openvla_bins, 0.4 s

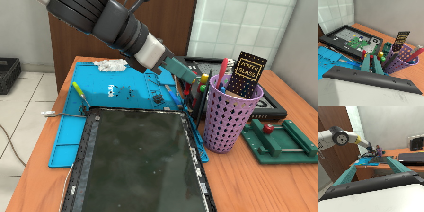R -548 -33 90, 82 -15 55, 55 50 -67, 110. L 62 -69 540, 71 35 61, 38 54 -75, 11. Camera 343, 12 -83 -54

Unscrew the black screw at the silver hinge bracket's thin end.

128 128 128 128 128 128 255 130 124 125 133 99 110 0
